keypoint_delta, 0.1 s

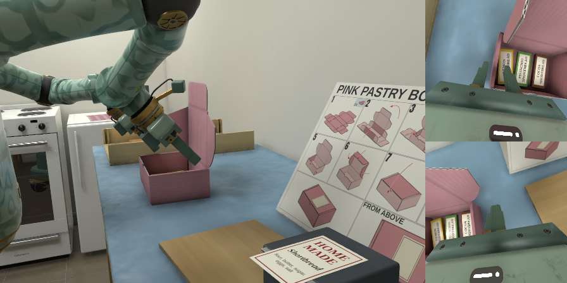R -48 197 800, 64 75 18, 29 -1 -96, 0. L -174 221 1060, 58 80 16, 27 0 -96, 34. Base. Camera 317, -1 20 98, 100 4 0

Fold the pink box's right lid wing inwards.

R505499495501499500501499500 L500500500 B500500500
